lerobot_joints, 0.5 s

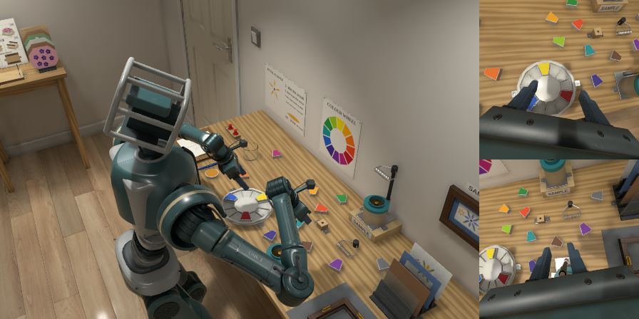R joints 51 52 -52 131 -132 94 60, 442 -195 205, 52 4 -86, 7 -100 0, 32. L joints 54 47 -67 137 -136 88 57, 389 116 169, 46 -19 -87, -38 -92 0, 80. Torso joints 435. Base. Camera -235 -1057 1265, 37 71 -60, 87 -48 -4
{"right_j1.pos": 51.1, "right_j2.pos": 52.0, "right_j3.pos": -52.3, "right_j4.pos": 131.5, "right_j5.pos": -132.3, "right_j6.pos": 93.9, "right_j7.pos": 60.0, "right_grip.pos": 29, "left_j1.pos": 53.9, "left_j2.pos": 47.0, "left_j3.pos": -66.9, "left_j4.pos": 137.0, "left_j5.pos": -135.9, "left_j6.pos": 88.2, "left_j7.pos": 57.3, "left_grip.pos": 73, "t1.pos": 435.2, "forward.pos": 0.0, "left.pos": 0.0, "turn_left.pos": 0.0}

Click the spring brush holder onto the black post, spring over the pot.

{"right_j1.pos": 56.0, "right_j2.pos": 45.0, "right_j3.pos": -52.9, "right_j4.pos": 107.4, "right_j5.pos": -134.0, "right_j6.pos": 85.6, "right_j7.pos": 47.1, "right_grip.pos": 32, "left_j1.pos": 53.9, "left_j2.pos": 47.0, "left_j3.pos": -66.9, "left_j4.pos": 137.0, "left_j5.pos": -135.9, "left_j6.pos": 88.2, "left_j7.pos": 57.3, "left_grip.pos": 73, "t1.pos": 435.2, "forward.pos": -0.1, "left.pos": 0.0, "turn_left.pos": 0.0}
